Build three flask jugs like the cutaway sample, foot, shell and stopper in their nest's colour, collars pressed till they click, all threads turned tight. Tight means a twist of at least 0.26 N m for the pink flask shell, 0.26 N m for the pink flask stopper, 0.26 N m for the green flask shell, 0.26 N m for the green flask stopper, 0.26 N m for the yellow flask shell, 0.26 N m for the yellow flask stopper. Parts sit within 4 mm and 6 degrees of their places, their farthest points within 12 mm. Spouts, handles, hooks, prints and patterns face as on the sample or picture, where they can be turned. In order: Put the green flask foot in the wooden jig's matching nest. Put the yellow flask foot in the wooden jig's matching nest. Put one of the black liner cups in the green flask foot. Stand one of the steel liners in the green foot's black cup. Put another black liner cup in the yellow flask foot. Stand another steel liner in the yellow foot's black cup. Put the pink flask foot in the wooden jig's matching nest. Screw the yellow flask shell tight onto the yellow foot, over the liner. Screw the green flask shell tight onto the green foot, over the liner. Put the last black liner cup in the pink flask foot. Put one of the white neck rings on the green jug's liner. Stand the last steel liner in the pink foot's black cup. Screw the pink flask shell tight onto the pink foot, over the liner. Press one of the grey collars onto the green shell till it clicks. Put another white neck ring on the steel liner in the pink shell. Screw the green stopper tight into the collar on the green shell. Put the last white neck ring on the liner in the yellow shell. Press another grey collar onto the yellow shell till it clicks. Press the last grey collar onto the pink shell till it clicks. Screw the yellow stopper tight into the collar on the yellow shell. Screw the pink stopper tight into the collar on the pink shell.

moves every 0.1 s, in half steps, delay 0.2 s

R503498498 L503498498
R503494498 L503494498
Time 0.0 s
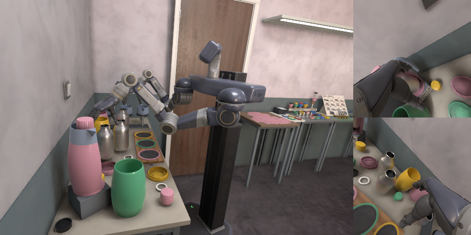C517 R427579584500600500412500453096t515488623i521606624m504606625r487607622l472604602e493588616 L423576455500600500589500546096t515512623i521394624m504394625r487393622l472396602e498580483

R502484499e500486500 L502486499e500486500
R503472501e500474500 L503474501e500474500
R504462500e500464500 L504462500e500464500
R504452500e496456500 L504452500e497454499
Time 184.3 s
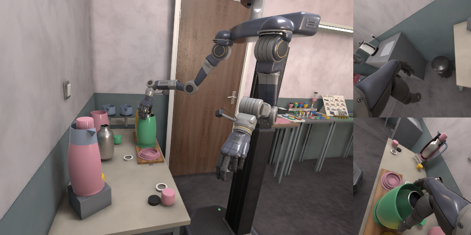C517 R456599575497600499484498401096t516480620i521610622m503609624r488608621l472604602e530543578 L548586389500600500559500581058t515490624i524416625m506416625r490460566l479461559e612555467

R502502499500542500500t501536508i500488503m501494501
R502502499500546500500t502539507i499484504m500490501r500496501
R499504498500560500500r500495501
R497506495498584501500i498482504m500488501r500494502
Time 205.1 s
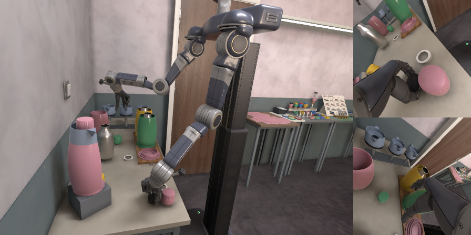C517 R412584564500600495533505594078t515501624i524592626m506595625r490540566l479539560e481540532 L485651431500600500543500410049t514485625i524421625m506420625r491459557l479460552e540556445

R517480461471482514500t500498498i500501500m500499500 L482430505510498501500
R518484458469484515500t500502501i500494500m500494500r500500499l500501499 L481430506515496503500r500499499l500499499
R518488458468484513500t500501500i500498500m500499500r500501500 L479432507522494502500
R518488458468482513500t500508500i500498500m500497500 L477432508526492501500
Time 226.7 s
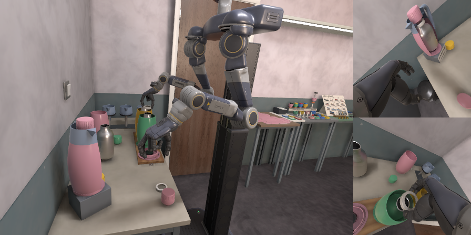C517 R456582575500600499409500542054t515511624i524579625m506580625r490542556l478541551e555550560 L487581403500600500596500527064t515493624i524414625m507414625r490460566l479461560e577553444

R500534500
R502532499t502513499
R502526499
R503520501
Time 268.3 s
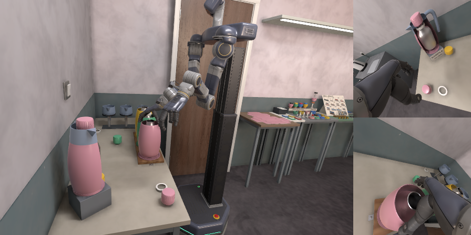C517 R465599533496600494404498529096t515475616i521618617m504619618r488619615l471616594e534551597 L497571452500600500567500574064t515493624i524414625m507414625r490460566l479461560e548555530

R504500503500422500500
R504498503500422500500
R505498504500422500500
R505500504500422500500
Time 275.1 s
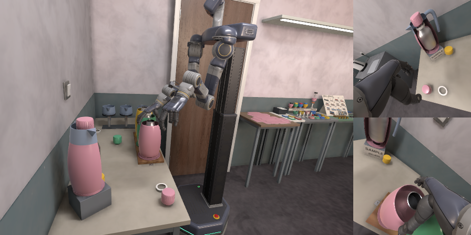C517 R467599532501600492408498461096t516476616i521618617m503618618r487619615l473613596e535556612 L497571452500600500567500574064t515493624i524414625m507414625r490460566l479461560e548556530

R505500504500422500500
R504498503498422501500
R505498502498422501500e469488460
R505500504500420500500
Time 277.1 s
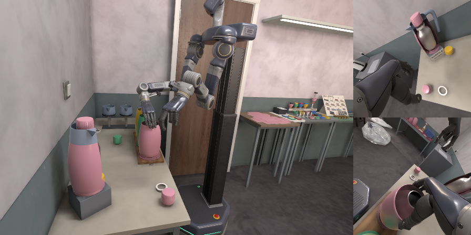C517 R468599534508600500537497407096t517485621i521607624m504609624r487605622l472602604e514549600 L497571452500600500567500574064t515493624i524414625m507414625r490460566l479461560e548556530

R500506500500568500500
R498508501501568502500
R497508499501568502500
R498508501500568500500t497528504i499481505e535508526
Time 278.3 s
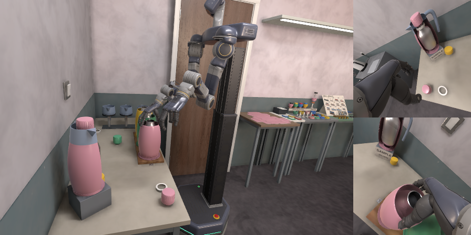C517 R467599533501600492408498460096t518485622i521607624m504609625r487605622l472600605e535556612 L498571452500600500567500574064t515493624i524414625m507414625r490460566l479461560e548556530

R496514505501568502500t497504500i499492503m501494501
R497514506503568501500t498502499i499493502m501495501r501497501
R497512506502568499500t500510502i499491503m500493501r500496501e499470429
R499512507501570497500t502520505i498487504m500491502r500496501
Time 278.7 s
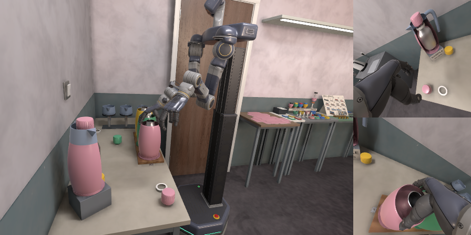C517 R466599532496600492401497510096t514483620i521607624m504609624r488606622l472600605e535553602 L498571452500600500567500574064t515493624i524414625m507414625r490460566l479461560e548556530

R502512508501570497500t504527506i498484504m499490502r500495501
R500514509499570498500t506526505m499489502
R500514509499564498500t506525505i498484504
R500514509501556497500t506523504r500493502
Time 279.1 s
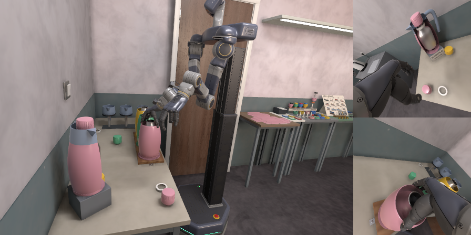C517 R465599533493600495418497557096t512483620i522606624m505609625r488606622l472600605e533546587 L498571452500600500567500574064t515493624i524414625m507414625r490460566l479461560e548555530

R500514509501538497500
R502514508502518499500t505521503
Rt505520503i497484505r500493502
Rt505512502i497488504m500491502r500496501
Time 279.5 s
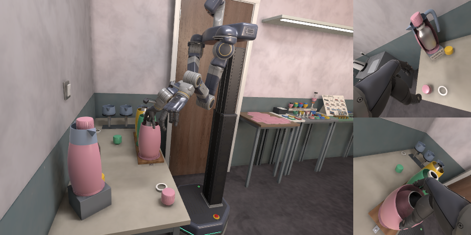C517 R465599533492600498445498583096t515485622i522608623m504610625r487606622l472600605e527537576 L498571452500600500567500574064t515493624i524414625m507414625r490460566l479461560e548555530

R502514508500504500500t504505501i498490503m500493501
Rt502503501i499495502m500497501r500498501
R501510506t499500500i501500500m499500500r500500501
R501506506t500500501i500502499m500502499r500502499l500502499
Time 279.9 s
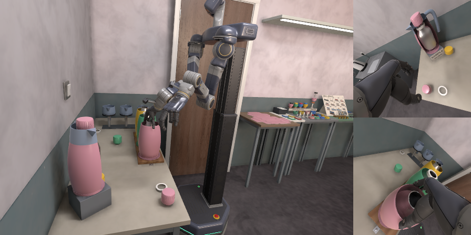C517 R465599533492600498446498584096t516485622i521609623m504610625r487607622l472600605e527537576 L498571452500600500567500574064t515493624i524414625m507414625r490460566l479461560e548555530

R501502506t500499500i500504498m500503498r500503498l500503498
R503500505t501499499i500507496m500504497r500504497l500505497
R503496505t501496498i500510494m500508495r500509495l500509494
R503494505t500491493i499514489m500509493r500509494l500513490
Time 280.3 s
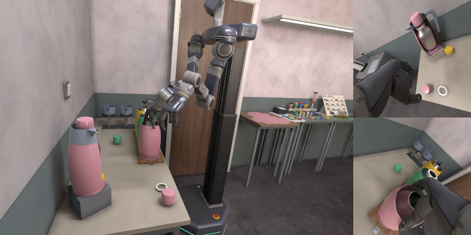C517 R465599534492600498447498585096t515481620i522609623m504612624r487608621l472602604e527537576 L497571452500600500567500574064t515493624i524414625m507414625r490460566l479461560e548556530

R502494503t499493494i500505495m500502498r500504497l500505496
R502478503t499501499i500498500m500496502r500499500l500501499
R502452503t501505502i500495503l500499501
R494436517500498500500t499505503i500496503
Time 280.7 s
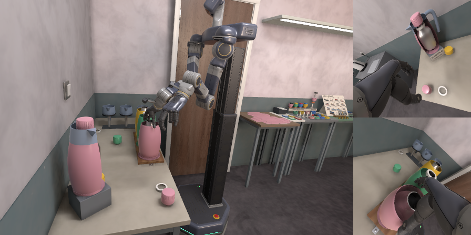C517 R465599534492600498447498585096t515473615i521620616m504620617r487617615l472613595e527537576 L497571452500600500567500574064t515493624i524414625m507414625r490460566l479461560e548556530

R481434540499494498500t500503501
R468450566501490497500t501501501e510528534
R457476584502490499500t503500500
R452494594500490500500t501500500
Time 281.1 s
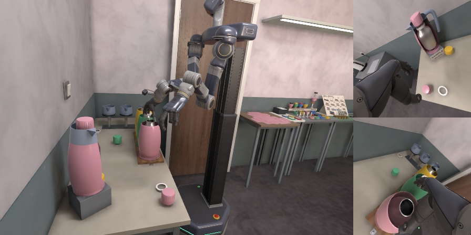C517 R463586538493600497445498584096t515479618i521615619m504615621r487615616l472612596e530540579 L497571452500600500567500574064t515493624i524414625m507414625r490460566l479461560e548556530

R452498598500488500500t499500500
R452500598502488499500
R451500596502490499500
R451500596500490500500
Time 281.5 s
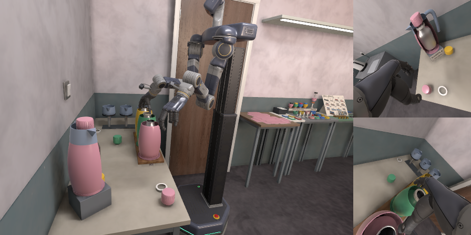C517 R453583557494600497438499579096t516479618i521614619m504615621r487615616l472612596e530548590 L497571452500600500567500574064t515493624i524414625m507414625r490460566l479461560e548556530

R451500596500488500500
R451500596502488499500
R451500596502490499500
R454502597500490500500e491504517
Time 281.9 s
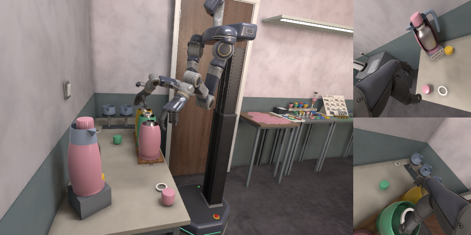C517 R442583578496600497431499573096t516479618i521614619m504615621r487615616l472612596e528552600 L497571452500600500567500574064t515493624i524414625m507414625r490460566l479461560e548556530

R453502595500488500500
R453504595502488499500
R453506595502488499500
R453512593500490500500
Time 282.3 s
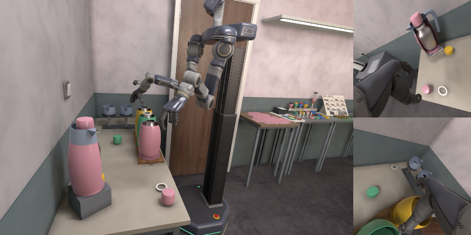C517 R431584599497600497425500567096t516479618i521614619m504615621r487615616l472612596e526553605 L497571452500600500567500574064t515493624i524414625m507414625r490460566l479461560e548555530

R453514593501490502500
R453518593501488502500
R452520591500488500500
R452522591502488499500
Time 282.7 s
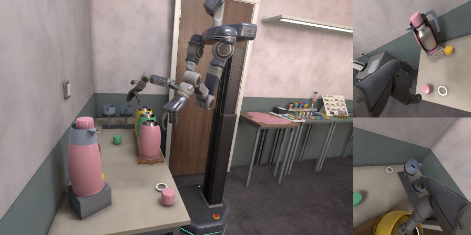C517 R420586620498600498420500560096t516479618i521614619m504615621r487615616l472612596e520553606 L497571452500600500567500574064t515493624i524414625m507414625r490460566l479461560e548556530

R452524591502488499500
R452526591501490502500
R454526590501490502500
R453526588500488500500
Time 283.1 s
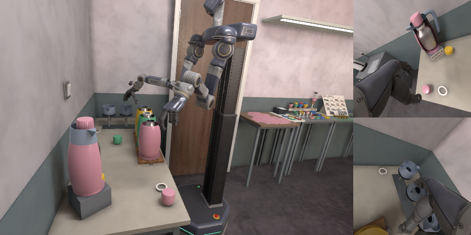C517 R409591641500600498415501552096t516479618i521614619m504615621r487615616l472612596e508549608 L497571452500600500567500574064t515493624i524414625m507414625r490460566l479461560e548556530

R451524589502488499500
R460526575503490501500
R472532552501492502500
R485526527
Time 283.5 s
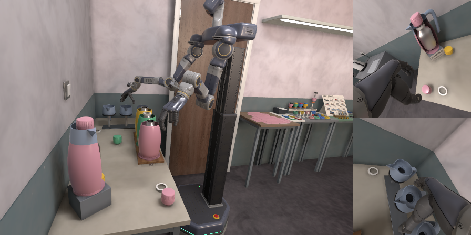C517 R399597662500600499411501545096t516479618i521614619m504615621r487615616l472612596e493543617 L497571452500600500567500574064t515493624i524414625m507414625r490460566l479461560e548556530

R495510507
hold
hold
hold
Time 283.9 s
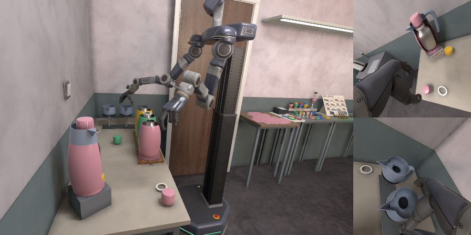C517 R394603670500600499409500542096t516479618i521614619m504615621r487615616l472612596e487539624 L497571452500600500567500574064t515493624i524414625m507414625r490460566l479461560e549556530

hold
hold
hold
hold
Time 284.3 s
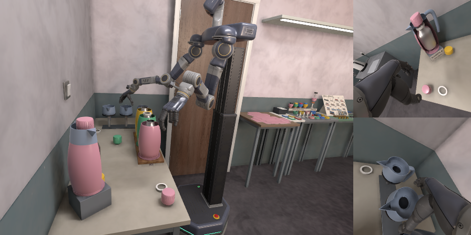C517 R394603669500600499409500542096t516479618i521614619m504615621r487615616l472612596e487539624 L497571452500600500567500574064t515493624i524414625m507414625r490460566l479461560e549556530

R503498496
hold
hold
R503500501
R502510499
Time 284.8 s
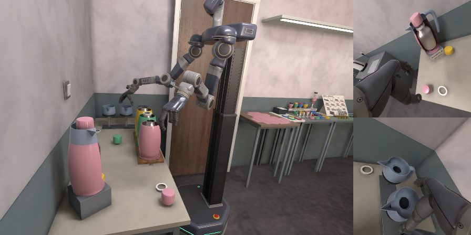C517 R394603669500600499409500542096t516479618i521614619m504615621r487615616l472612596e487539624 L497571452500600500567500574064t515493624i524414625m507414625r490460566l479461560e548556530

R499520498
R499526498502500499500
R500530500
R501526502
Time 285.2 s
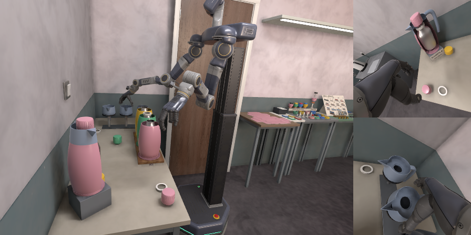C517 R394605669500600499409500542096t516479618i521614619m504615621r487615616l472612596e487539625 L497571452500600500567500574064t515493624i524414625m507414625r490460566l479461560e548556530

R502518499
hold
R504500500
hold
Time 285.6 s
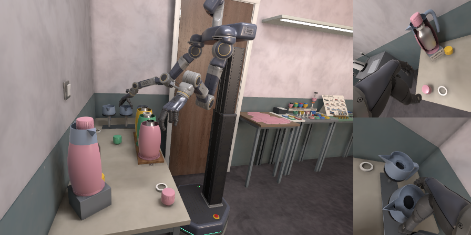C517 R394611669501600500409500542096t516479618i521614619m504615621r487615616l472612596e486538627 L497571452500600500567500574064t515493624i524414625m507414625r490460566l479461560e548556530

Rt500507505i500491505m500491505r500493504l500492506
R502498499t500511506i500488506m500488505r500490505l500489507
Rt500513505i500486504m500488503r500490504l501490506
Rt500503500i500498501m500501499l501497502
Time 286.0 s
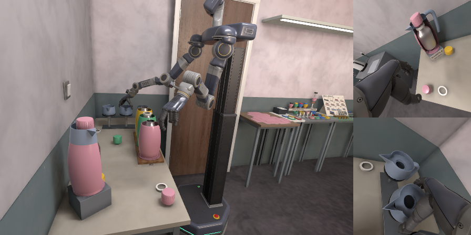C517 R394611669500600500409500542096t515480619i521613621m504613622r487614617l471611598e486538627 L497571452500600500567500574064t515493624i524414625m507414625r490460566l479461560e549556530

Rt500511502i500497501m500503499
Rt500520503i499492502m500499500
Rt500523503i499486503m500495500
Rm500496501
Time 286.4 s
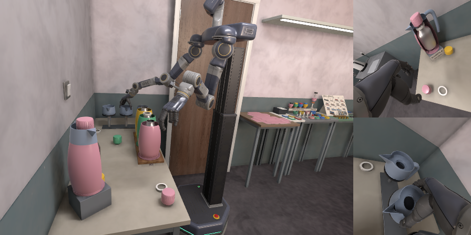C517 R394611669500600500409500542096t515489622i521607624m504607624r487604621l472603603e486538627 L497571452500600500567500574064t515493624i524414625m507414625r490460566l479461560e549556530

Rt501522503i499484504m500494501r500497501l500498501
Rm500494502
Rt501527504i499479503m500488501r501495501l500494503
Ri499480503m500489501r501497501
Rt501524504i499485503m500492501
R503494501t500521504i499488503m501494501r500499500
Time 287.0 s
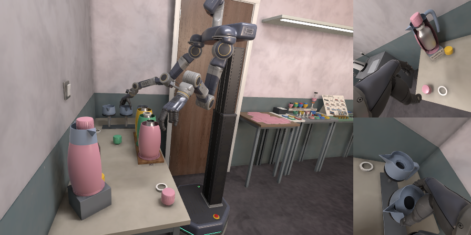C517 R394611669500600500409500542096t515491623i521603625m504604625r487602622l472600605e486538627 L497571452500600500567500574064t515493624i524414625m507414625r490460566l479461560e548556530

R503482501t500520504r500499500e499498489
R502462499501498502500t500521504i499486503e499500482
R500438500501496502500t500526504i499483503m500491501
R503416501500488500500t500529504i499481503r501498500
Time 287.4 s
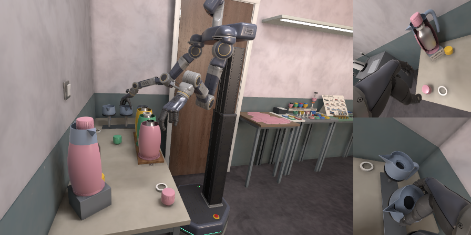C517 R394610669501600500409501542096t516490624i521604624m504604625r487602622l472596607e486538626 L497571452500600500567500574064t515493624i524414625m507414625r490460566l479461560e548556530

R504402500500478500500t500530504m500490501
R505398497500472500500
R507404492500468500500t499530504r500497501
R515418478500466500500t499529504
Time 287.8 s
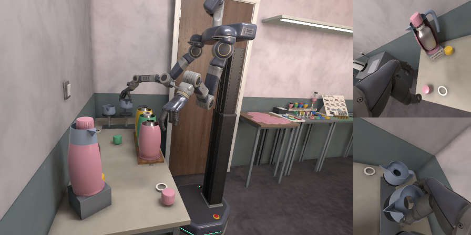C517 R394593669500600500406500533096t516490624i521603624m504604625r487602622l472596607e486539623 L497571452500600500567500574064t515493624i524414625m507414625r490460566l479461560e549556530

R527436462500466500500
R540458445500466500500
R552478429499466498500
R560492418499466498500e543530471
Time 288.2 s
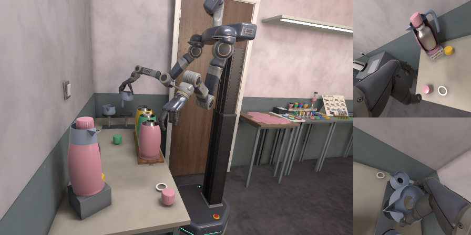C517 R397576664500600501400500508096t516490624i521603624m504604625r487602622l472596607e486538622 L497571452500600500567500574064t515493624i524414625m507414625r490460566l479461560e549556530

R562498415500466500500e551532472
R563500412499466498500e555530480
R563500412499466498500e557528487
R564500414499466498500e558526488
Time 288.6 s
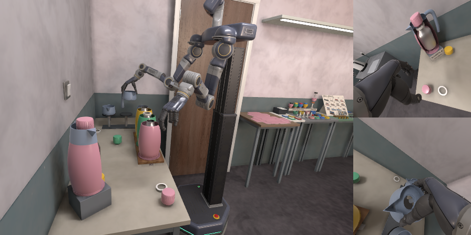C517 R409573647500600501402500482096t515490624i521603624m504604625r487602622l472596607e496545616 L497571452500600500567500574064t515493624i524414625m507414625r490460566l479461560e548556530

R564502414499468498500
R564502414499468498500t499528504i499482503r501498500
R564500414499466498500
R561500413497466499500
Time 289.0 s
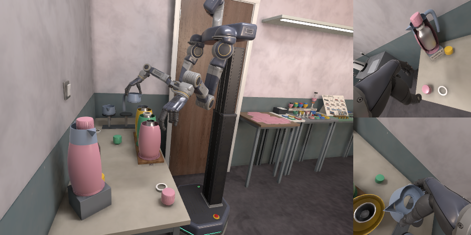C517 R422573627500600501410501457096t515490624i521603624m504604625r487602622l472596607e509551614 L497571452500600500567500574064t515493624i524414625m507414625r490460566l479461560e548556530

R561500413497466499500
R562500415500466500500
R562500415500468500500t499529504i499481503r501497501
R562498415499468498500
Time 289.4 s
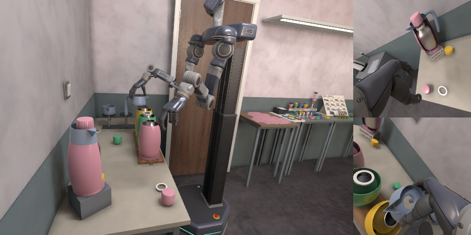C517 R435573608500600501424501435096t515490624i521603624m504604625r487602622l472596607e521555615 L497571452500600500567500574064t515493624i524414625m507414625r490460566l479461560e548556530

R562498415499466498500
R560500416500466500500
R560502418500468500500
R545512438500476500500
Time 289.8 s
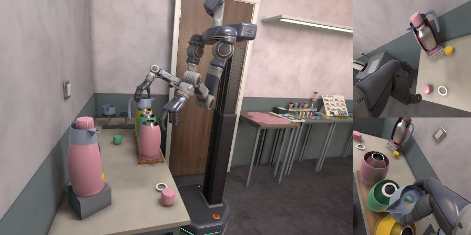C517 R449573588500600501443501418096t515490624i521603624m504604625r487602622l472596607e528556618 L497571452500600500567500574064t515493624i524414625m507414625r490460566l479461560e548556530

R525526470498488501500
R508528493
R501514502
R501502502
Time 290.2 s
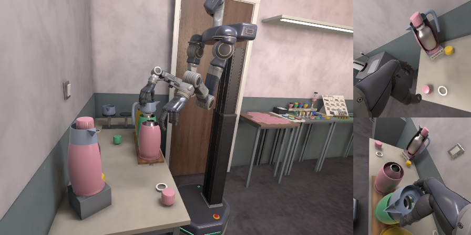C517 R458576575500600502458501409096t515490624i522603624m504604625r487602622l472596607e532557621 L497571452500600500567500574064t515493624i524414625m507414625r490460566l479461560e548556530

R501498502500500500500
hold
hold
hold
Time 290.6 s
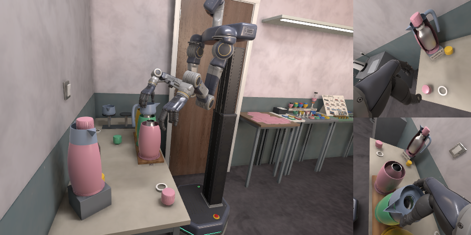C517 R458578575500600501459501409096t515490624i522603624m504604625r487602622l472596607e533557621 L497571452500600500567500574064t515493624i524414625m507414625r490460566l479461560e548556530

hold
R502498503
hold
hold
R501498502
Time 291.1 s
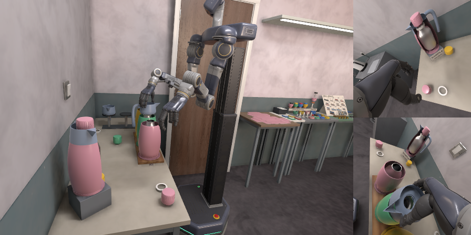C517 R458578575500600501459501409096t515490624i522603624m504604625r487602622l472596607e533557621 L497571452500600500567500574064t515493624i524414625m507414625r490460566l479461560e548556530

hold
R501500502t500529504r500498500
R500506500503500501500
R500514500505500502500
R501522497507500501500
R501526497507500501500
R500524500
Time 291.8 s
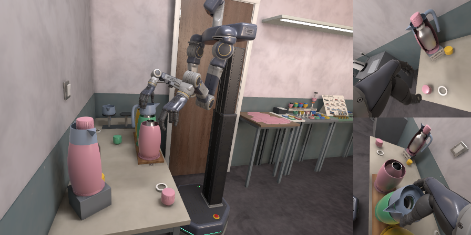C517 R457580575500600503458503409096t515490624i522603624m504604625r487602622l472596607e532557621 L497571452500600500567500574064t515493624i524414625m507414625r490460566l479461560e548556530

R501520502
R503514501t501528504r501497501
R504508503
R502506503
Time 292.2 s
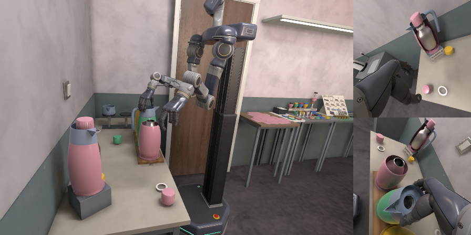C517 R457586574500600507459506409096t515490624i522603624m504604625r487602622l472596607e533557622 L497571452500600500567500574064t515493624i524414625m507414625r490460566l479461560e548556530

R501506502502500499500
hold
hold
R502508503
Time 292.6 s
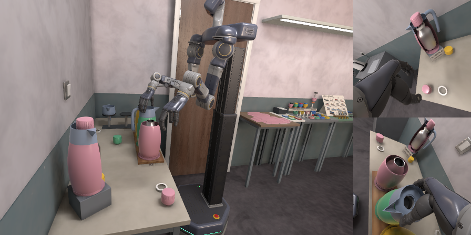C517 R457586574499600506458505409096t516490624i522603624m504604625r487602622l472596607e533557622 L498571452500600500567500574064t515493624i524414625m507414625r490460566l479461560e548556530

R502512503t499528504i498481503r500498500
R502520503
R502528503
R503534505t499532504i499482503r501497500
R503540505
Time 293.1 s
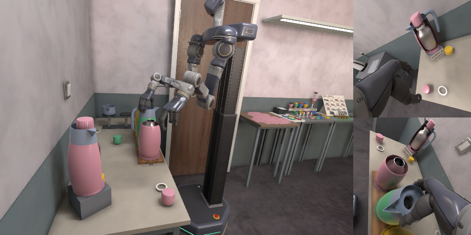C517 R457587574499600505458504409096t516489624i521603624m504603625r487602622l472596607e534557622 L498571452500600500567500574064t515493624i524414625m507414625r490460566l479461560e548555530

hold
Rr500496501
R499526503
R500514504
